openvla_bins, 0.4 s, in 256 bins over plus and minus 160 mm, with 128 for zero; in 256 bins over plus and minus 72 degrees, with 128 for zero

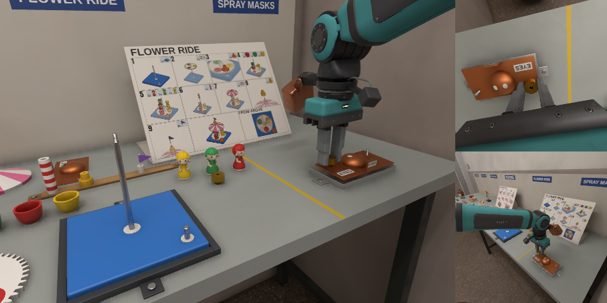R 205 11 565, 4 94 35, -86 20 -46, 26. Camera 263, -3 -93 -36

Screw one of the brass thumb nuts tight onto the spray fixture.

128 128 129 131 206 158 1
